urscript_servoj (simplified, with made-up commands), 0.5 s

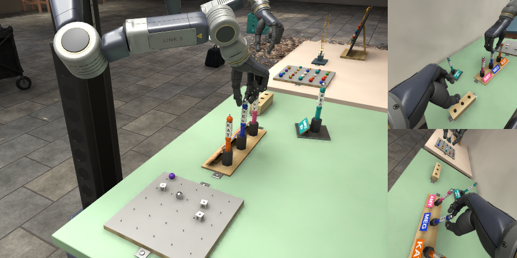R joints 26 49 -68 75 66 -66 -39, 521 -22 146, 0 -1 -100, 30 95 -1, 20, tips 15 29 124, 23 65 125, 6 64 125, -10 40 66, -21 39 60. L joints 68 24 -35 95 62 -92 -31, 451 302 205, 1 -41 -91, -93 33 -15, 18, tips 15 -23 124, 15 -71 126, 6 -43 74, -10 -40 66, -21 -39 59. Torso joints 705. Base. Camera 824 -792 487, -45 76 -47, 86 51 0
right: servoj([0.4570, 0.8565, -1.1808, 1.3012, 1.1569, -1.1514, -0.6797])
right: rq_move(201)
right: set_thumb([0.015, 0.029, 0.124])
right: set_index([0.023, 0.065, 0.125])
right: set_middle([0.006, 0.064, 0.125])
right: set_ring([-0.010, 0.040, 0.066])
right: set_little([-0.021, 0.039, 0.060])
left: servoj([1.1789, 0.4177, -0.6146, 1.6527, 1.0805, -1.6015, -0.5325])
left: rq_move(206)
left: set_thumb([0.015, -0.023, 0.124])
left: set_index([0.015, -0.071, 0.126])
left: set_middle([0.006, -0.043, 0.074])
left: set_ring([-0.010, -0.040, 0.066])
left: set_little([-0.021, -0.039, 0.059])
set_torso([0.705])
set_base([0.000, 0.000, 0.0000])

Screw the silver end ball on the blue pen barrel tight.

right: servoj([0.1701, 1.0725, -1.0955, 0.7814, 1.5382, -1.5249, -1.6070])
right: rq_move(200)
right: set_middle([0.006, 0.065, 0.125])
left: servoj([1.1803, 0.4163, -0.6143, 1.6556, 1.0805, -1.6034, -0.5323])
left: rq_move(207)
left: set_index([0.015, -0.070, 0.125])
left: set_little([-0.021, -0.039, 0.060])
